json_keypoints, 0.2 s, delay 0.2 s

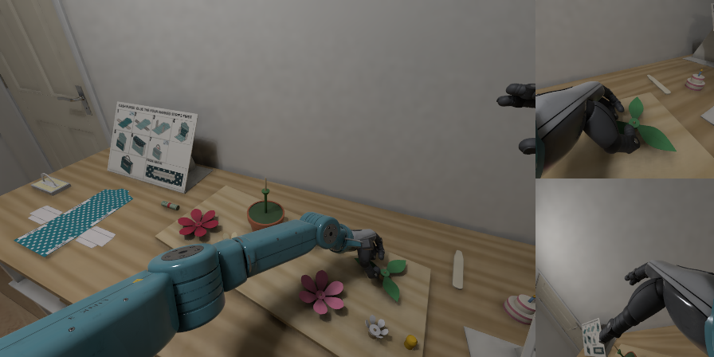R 502 -211 457, 26 97 -3, 94 -24 23, 96, tips 15 -12 123, 21 106 124, 4 106 125. L 600 -167 43, -22 -60 -77, -94 35 0, 18, tips 17 -24 107, 17 -70 108, 6 -44 75. Base. Camera 168 20 549, 82 19 -54, 22 -97 0
{"right": {"points": [471.4, -326.5, 459.9, 447.8, -196.4, 443.1, 557.0, -224.8, 470.1], "thumb": [15.0, -11.9, 123.1], "index": [21.2, 105.6, 124.3], "middle": [4.0, 106.2, 125.3]}, "left": {"points": [626.9, -94.9, 134.8, 582.2, -160.2, 42.6, 618.2, -173.6, 42.6], "thumb": [17.1, -23.7, 106.7], "index": [16.8, -70.5, 107.6], "middle": [6.2, -43.7, 74.5]}, "base": [0.0, 0.0, 0.000]}

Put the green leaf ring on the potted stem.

{"right": {"points": [471.5, -326.4, 460.0, 447.8, -196.4, 443.3, 557.0, -224.7, 470.2]}, "left": {"points": [626.3, -97.8, 119.0, 581.6, -163.0, 26.7, 617.7, -176.4, 26.7], "thumb": [17.2, -23.6, 106.7], "index": [16.7, -70.6, 107.6], "middle": [6.1, -43.7, 74.1]}, "base": [0.0, 0.1, 0.000]}
